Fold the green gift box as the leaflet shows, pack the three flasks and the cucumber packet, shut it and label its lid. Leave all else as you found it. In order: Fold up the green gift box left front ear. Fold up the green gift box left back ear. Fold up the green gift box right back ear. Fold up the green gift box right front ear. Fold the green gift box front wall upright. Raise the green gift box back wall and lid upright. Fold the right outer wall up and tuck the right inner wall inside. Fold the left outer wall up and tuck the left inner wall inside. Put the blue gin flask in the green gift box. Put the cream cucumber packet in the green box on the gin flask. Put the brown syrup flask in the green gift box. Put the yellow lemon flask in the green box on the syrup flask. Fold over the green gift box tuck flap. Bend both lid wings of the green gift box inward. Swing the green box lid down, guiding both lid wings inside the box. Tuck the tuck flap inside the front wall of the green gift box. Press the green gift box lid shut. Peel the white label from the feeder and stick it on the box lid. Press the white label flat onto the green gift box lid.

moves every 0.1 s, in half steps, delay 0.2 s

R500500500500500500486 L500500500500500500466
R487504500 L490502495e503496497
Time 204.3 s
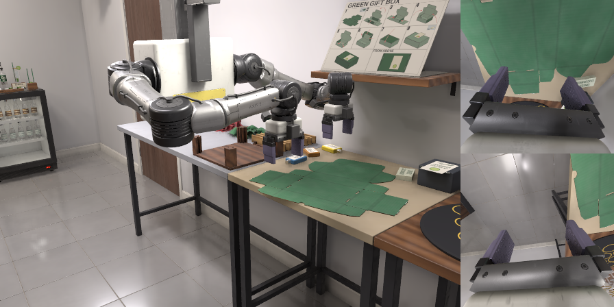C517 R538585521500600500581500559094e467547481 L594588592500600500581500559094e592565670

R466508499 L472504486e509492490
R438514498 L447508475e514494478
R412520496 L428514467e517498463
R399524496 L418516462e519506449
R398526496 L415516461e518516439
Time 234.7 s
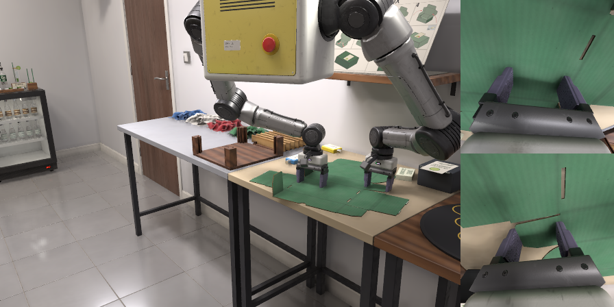C517 R626631575496600502421496562063e635564495 L571633591497600496421500562080e500560618

R472464518507500508500
R494500500
R517536482507500508500
R517548482507500508500
R509540489
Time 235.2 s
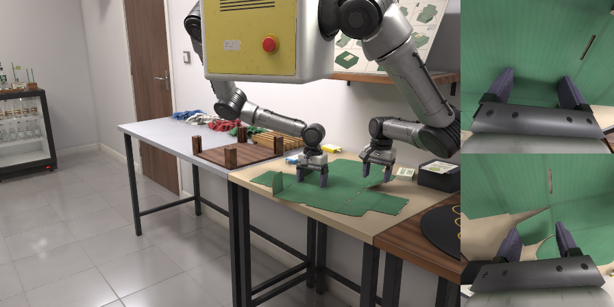C517 R625625576494600505421492561061e636563494 L572632591497600496421500562080e500560618

R501522496503500503500
R497508499504500505500
R495496504511500513500
R489488506516500522500e509494482
R487478506519500525500
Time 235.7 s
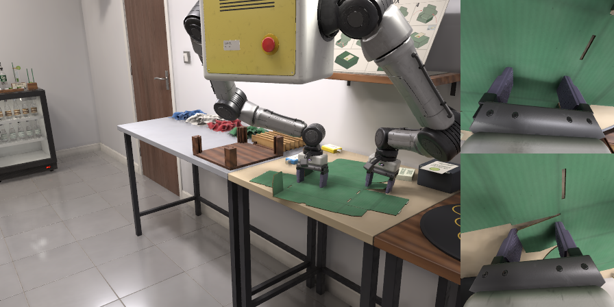C517 R626632575488599509422485561060e635564492 L572632591497600496421500562080e500560618

R487466506519500525500
R482460510518500521500
R477458514514500516500
R473464520504500507500
R465470527497500497500
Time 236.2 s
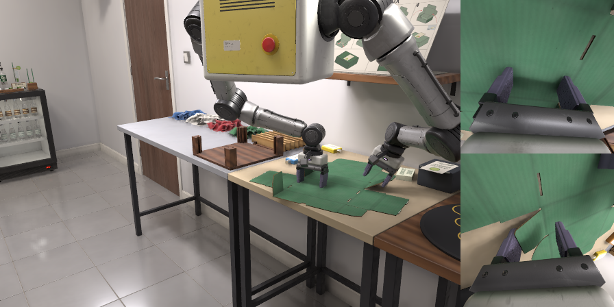C517 R623624577468591525428459556060e637562486 L572632591497600496421500562080e500560618

R456484532492500490500
R454498532489500487500
R454512532487500485500
R456526534488500483500
R463540527489500485500
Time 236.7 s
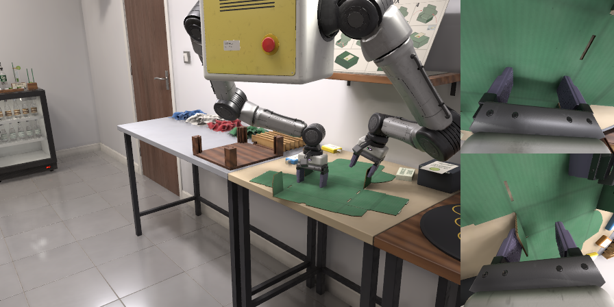C517 R612619585473594521426466558060e635564493 L572633591497600496421500562080e500560618

R472544518490500489500
R484540510496500493500
R491532503
R496520499
R499506496
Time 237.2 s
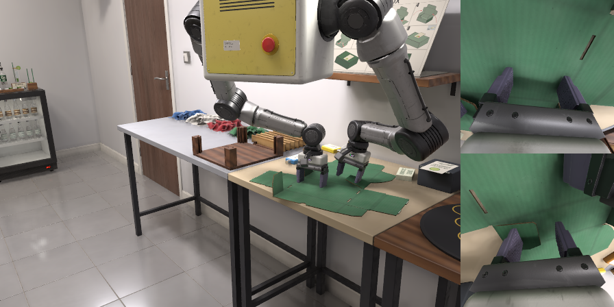C517 R605629592484598513423479560060e626568506 L572632591497600496421500562080e500560618

R493488485497500499500
R484470472
R472458448497500497500
R466458423496500495500
R475472405496500493500e518494428
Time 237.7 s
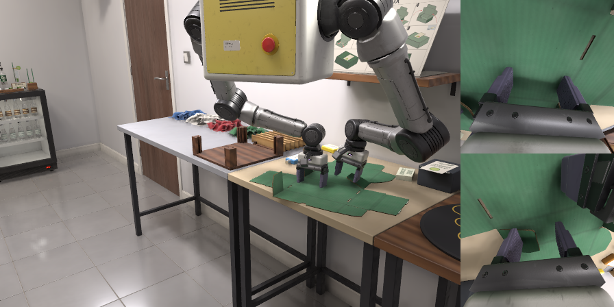C517 R602625588485598512422481560060e626569504 L572632591497600496421500562080e500560618

R490488396494500494500
R502498392494500496500
R505502391494500496500
R505504391496500495500
R502508392496500495500
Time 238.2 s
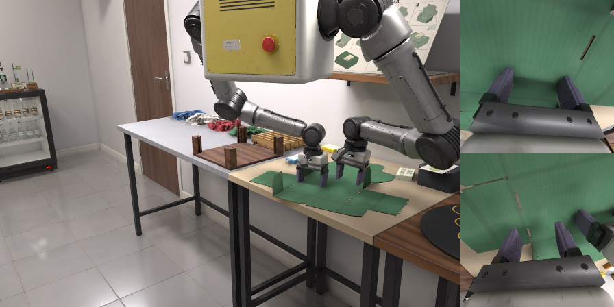C517 R598620562491599507422488561060e631567485 L572632591497600496421500562080e500560618

R494518394
R487528403497500497500
R486542433
R490552465497500499500
R496542487
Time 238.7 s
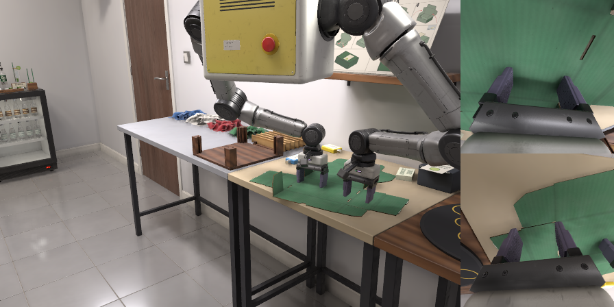C517 R596625535495600505421493561060e633560462 L572632591497600496421500562080e500560618

R497526497e496506508
R488512508
R478504516
R481502513
R486502509
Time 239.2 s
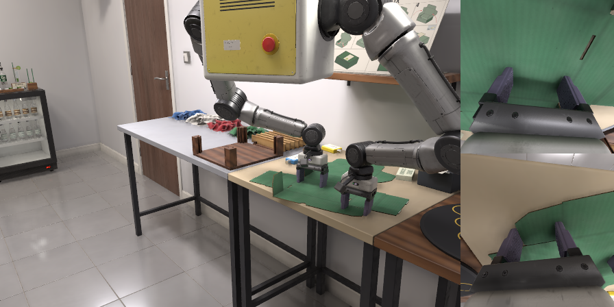C517 R594633534496600504421494562062e630562461 L572632591497600496421500562080e500560618

hold
hold
R488494508
R487484511
R487472511
R484460514
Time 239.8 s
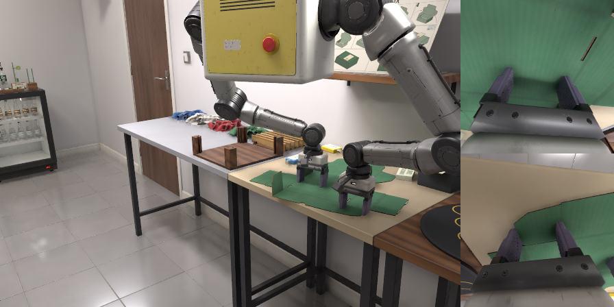C517 R593632534496600503421496562062e629563462 L572632591497600496421500562079e500560618

R477456520506500504500
R477464520507500508500
R497498503507498508500
R520534485507498508500
R522546484
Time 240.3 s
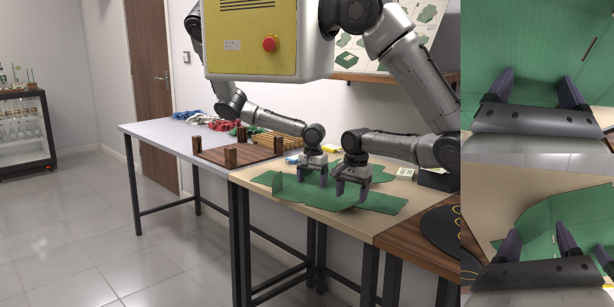C517 R591623536494600504422493562062e630563462 L572633591497600496421500562079e500560618

R513538489504500505500
R503522495504500505500
R497508499506500504500
R491496505511500513500
R487488506516500522500
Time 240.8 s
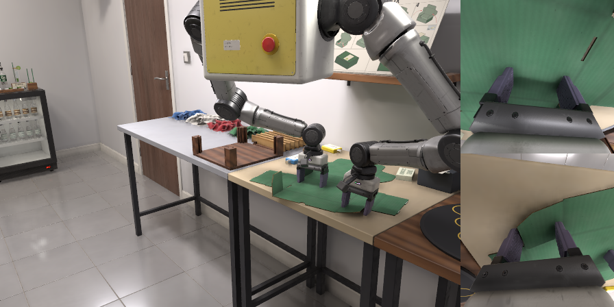C517 R595632533490599508422487561060e631560459 L572633591497600496421500562079e500560618

R489478506519500525500
R489466504519500525500
R484460508518500521500
R477458514511500515500e516486497
R471464520
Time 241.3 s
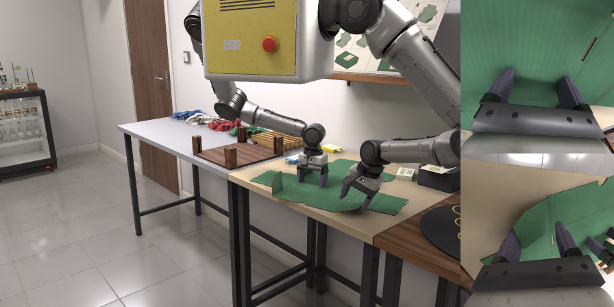C517 R592625536469592525428461557060e635554453 L572633591497600496421500562079e500560618

R463472527497500497500
R456484532492500490500
R453498535489500487500
R455512534489500485500
R455526530486500484500
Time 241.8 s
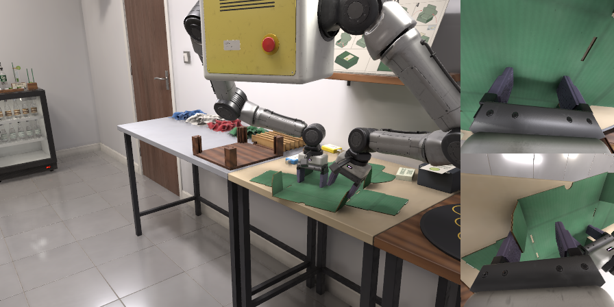C517 R583618543471593523427463558060e633559458 L572633591497600496421500562079e500560618

R462538525489500485500
R470544518492498488500
R482542510
R491532503497500499500
R497518499
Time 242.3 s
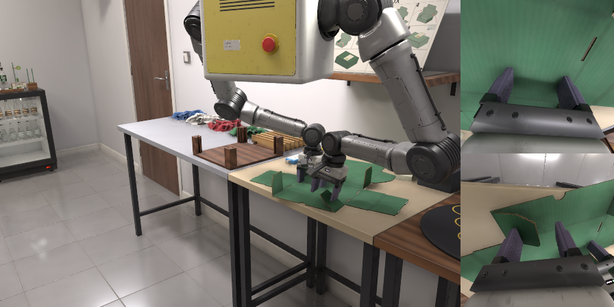C517 R573627550483598513423479560060e620571472 L572633591497600496421500562079e500560618

hold
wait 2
R499502496500500500500
R497484492497500497500
R494462487496496493500
R491444480495476491500
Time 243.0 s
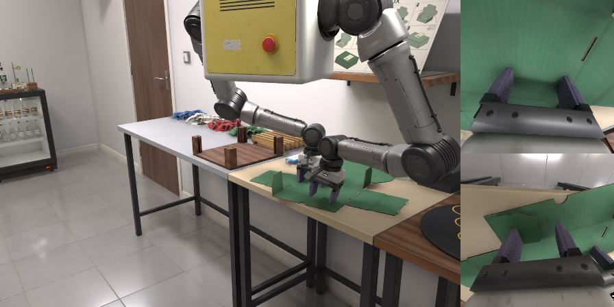C517 R572630551484598512423480560060e618572474 L572633591497600496421500562079e500560618

R491440473494454489500e534488525
R492448471494442487500e539486533
R495460472494438489500
R499480479497436491500
R505496490499434492500
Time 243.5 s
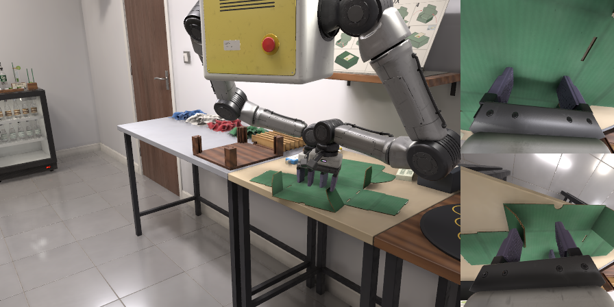C517 R570616546491600505407490536060e623571478 L572633591497600496421500562079e500560618

R504506494502436493500
R507508496502436493500
R507510496502436493500
R507510496502436493500
R507512496502436493500
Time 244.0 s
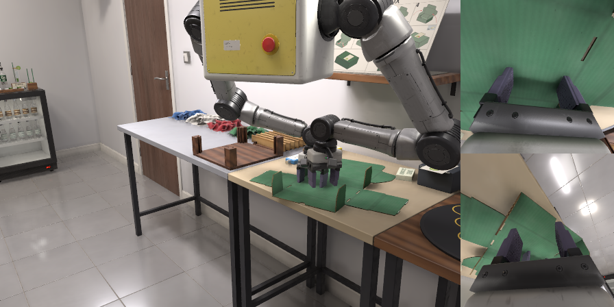C517 R571615543499600502405499470060e633566487 L572633591497600496421500562079e500560618

R507516496502438493500e525482530
R504532494502450493500e516486524
R504548494503464495500e504496513
R503560495501480497500
R501560497
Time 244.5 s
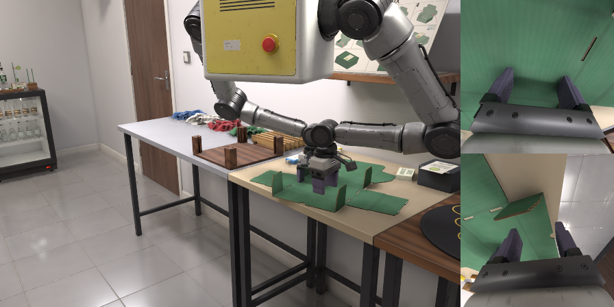C517 R573620543504600504431506427060e637562493 L572632591497600496421500562079e500560618

R499544498
R503526501
R510512511 L490522491
R516504518 L489522487
R514502516500500500500 L487522487
